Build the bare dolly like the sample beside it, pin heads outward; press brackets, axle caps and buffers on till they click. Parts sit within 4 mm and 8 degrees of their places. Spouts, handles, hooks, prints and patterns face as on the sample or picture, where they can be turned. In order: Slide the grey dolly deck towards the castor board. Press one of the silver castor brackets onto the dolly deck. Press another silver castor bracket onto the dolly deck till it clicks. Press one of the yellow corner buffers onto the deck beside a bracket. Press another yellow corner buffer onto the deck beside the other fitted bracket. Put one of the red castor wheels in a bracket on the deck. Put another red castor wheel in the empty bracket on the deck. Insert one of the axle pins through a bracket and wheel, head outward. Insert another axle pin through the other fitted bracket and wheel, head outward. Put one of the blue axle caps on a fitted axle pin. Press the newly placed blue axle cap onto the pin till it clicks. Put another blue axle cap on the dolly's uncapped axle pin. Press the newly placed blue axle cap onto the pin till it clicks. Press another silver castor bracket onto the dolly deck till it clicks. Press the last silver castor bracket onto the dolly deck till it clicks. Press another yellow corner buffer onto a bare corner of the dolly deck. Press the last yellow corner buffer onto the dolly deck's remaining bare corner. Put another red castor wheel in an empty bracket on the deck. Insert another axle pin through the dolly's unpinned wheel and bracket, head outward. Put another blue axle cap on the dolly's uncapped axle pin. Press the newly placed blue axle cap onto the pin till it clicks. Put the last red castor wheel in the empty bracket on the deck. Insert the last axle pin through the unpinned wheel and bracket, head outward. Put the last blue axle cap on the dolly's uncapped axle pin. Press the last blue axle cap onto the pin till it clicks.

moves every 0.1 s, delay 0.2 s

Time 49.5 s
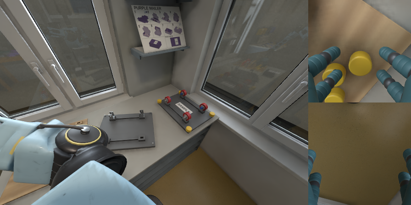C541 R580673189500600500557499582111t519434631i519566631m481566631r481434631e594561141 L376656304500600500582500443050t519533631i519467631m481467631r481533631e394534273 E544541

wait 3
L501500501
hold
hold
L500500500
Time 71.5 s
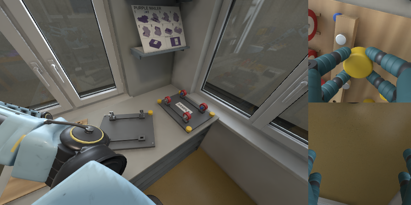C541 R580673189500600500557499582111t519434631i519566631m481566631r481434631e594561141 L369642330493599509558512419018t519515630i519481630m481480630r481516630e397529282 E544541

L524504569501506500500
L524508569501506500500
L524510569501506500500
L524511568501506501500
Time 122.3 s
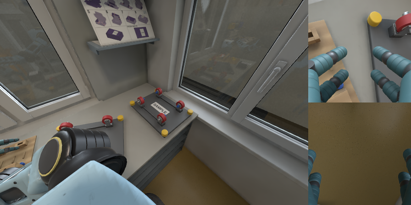C541 R580674189501600500557499582111t519434631i519566631m481566631r481434631e594561141 L329617301507570571596475515033t519525631i519476631m481476631r481524631e401588256 E544541

L478507455523470516500e536529471
L479508457519468517500e540529475
L479510460516467518500e540528482
L481511464512467517500e537525489
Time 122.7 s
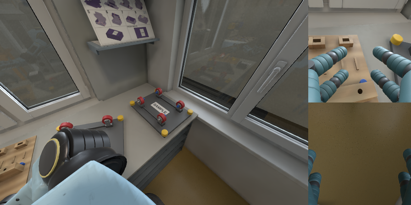C541 R580674189500600500557499582111t519434631i519566631m481566631r481434631e594561141 L319618285473541587591482537033t519525631i519476631m481476631r481524631e410596243 E544541

L483513469509469515500e531522496
L488511477506476511500e522517501
L492510487503484507500e514512504
L496506495501491504500e507507504
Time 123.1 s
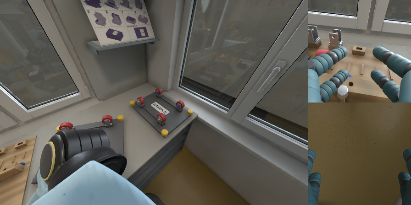C541 R580674189500600500557499582111t519434631i519566631m481566631r481434631e594561141 L311621270434518573573490568033t519525631i519476631m481476631r481524631e423605238 E544541

hold
L500500502500499501500
L501500502
hold
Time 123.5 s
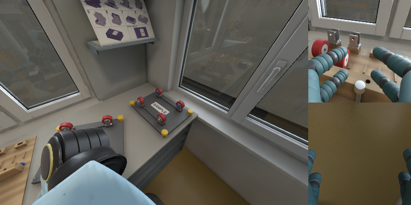C541 R580674189500600500557499582111t519434631i519566631m481566631r481434631e594561141 L309623265423511563562493578033t519525631i519476631m481476631r481524631e426608239 E544541

Lt500499500i500501500
L501504502497500500500t500495499i500507499m500506499r500494499
L501508503495501500500t500497500i500502500m500502500r500498500
L501514503494501500500t500495498i500507498m500507498r500492498
L501516503496501500500t499500500i500499500m500499500r500500501
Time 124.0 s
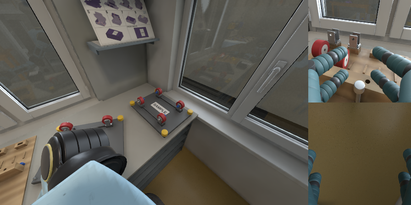C541 R580674189500600500557499582111t519434631i519566631m481566631r481434631e594561141 L309623266423512563562494578030t519523631i519477631m481477631r481523631e426608239 E544541

L501514503m500499501r500501501
L501510502499500500500t500502501r500503501
hold
L500502500
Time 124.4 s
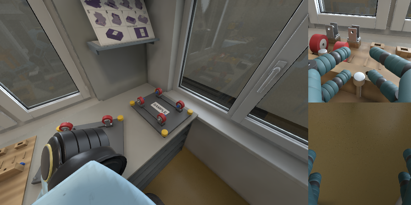C541 R580674189500600500557499582111t519434631i519566631m481566631r481434631e594561141 L309629267424515563563498577026t518521631i519479631m481479631r481521631e426608241 E544541

hold
hold
hold
hold
hold
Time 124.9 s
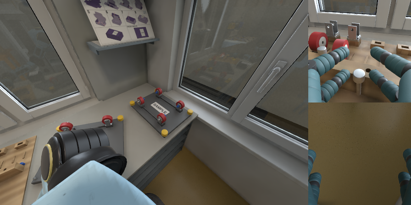C541 R580674189500600500557499582111t519434631i519566631m481566631r481434631e594561141 L309630267423515563563498578027t519522631i519479631m481478631r481522631e426608241 E544541

hold
L500500502
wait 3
Lm500506500r500494500
Lm500511497r500489497
Lm500511497r500489497
Lm500511496r500489496
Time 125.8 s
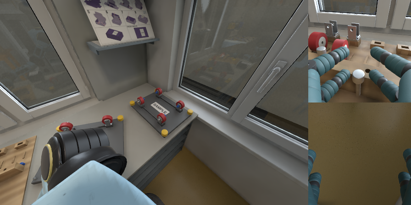C541 R580674189500600500557499582111t519434631i519566631m481566631r481434631e594561141 L309630267423515563563498578027t519522631i519479631m481479631r481521631e426608241 E544541

Lm500511496r500489496
hold
Lr500490496
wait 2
L501495500
L501489500
L501478500
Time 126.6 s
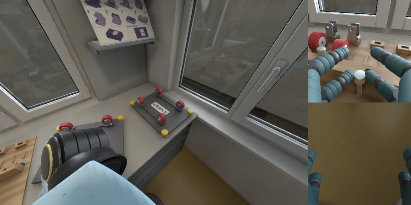C541 R580674189500600500557499582111t519434631i519566631m481566631r481434631e594561141 L309630267424515563563498578027t519522631i519479631m481485630r481515630e426608241 E544541

L501468501
L504462504500503499500
L510462510502507497500
L522469522504514493500
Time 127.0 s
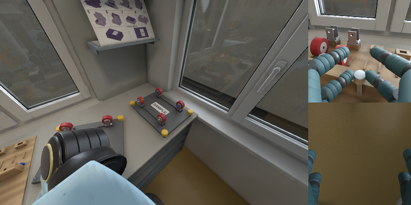C541 R580674189500600500557499582111t519434631i519566631m481566631r481434631e594561141 L309622267423515562563498578027t519522631i519479631m481485630r481515630e427606236 E544541

L532476535507521489500
L542485546507528485500
L547492552506532482500
L550497555502533481500
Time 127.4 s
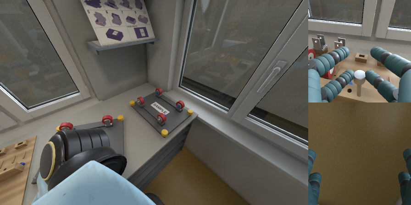C541 R580674189500600500557499582111t519434631i519566631m481566631r481434631e594561141 L316612273434518573573490568027t519522631i519478631m481485630r481515630e428604232 E544541

L551498557499533480500
L552499558495533481500
L552500559492532481500
L552502559488531482500
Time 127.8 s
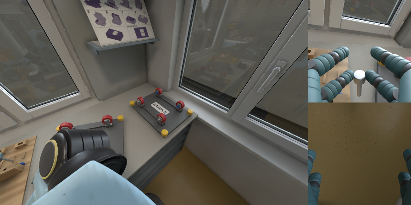C541 R580674189500600500557499582111t519434631i519566631m481566631r481434631e594561141 L336610295476526593589467532027t519522631i519478631m481485630r481515630e423599231 E544541

L553502559484529483500e472490521
L554503560481528486500e472495531
L554503561478526488500e473500541
L553504562475523490500e472497545
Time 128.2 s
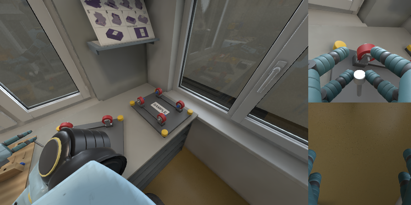C541 R580674189500600500557499582111t519434631i519566631m481566631r481434631e594561141 L355611316517541590587450507027t519522631i519478631m481485630r481515630e414596237 E544541

L553504561472521493500e471491548
L553504560470518496500e473489553
L554504560469516500500e475483558
L554505560468513503500
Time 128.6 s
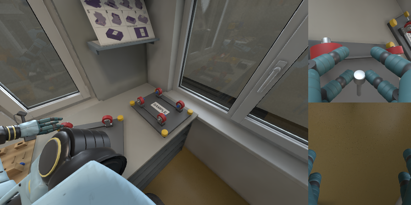C541 R580674189500600500557499582111t519434631i519566631m481566631r481434631e594561141 L372613334543559569581442500027t519522631i519478631m481485630r481515630e407595249 E544541

L554506560468511507500
L554507559468509510500
L554507559469507512500
L552511555471504514500
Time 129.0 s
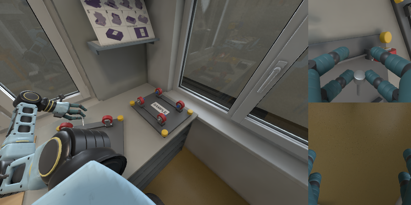C541 R580674189500600500557499582111t519434631i519566631m481566631r481434631e594561141 L391616355551580532583444508027t519522631i519478631m481485630r481515630e398587271 E544541

L547513549474502515500e523466580
L535513537481501514500
L522509525489500510500
L510505512495500506500
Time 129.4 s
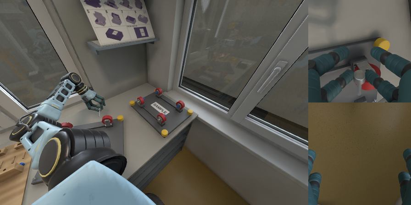C541 R580674188500600500557500582111t519434631i519566631m481566631r481434631e594561140 L410620373538592496591463519027t519522631i519478631m481485630r481515630e401575300 E544541

hold
L500500501
hold
hold
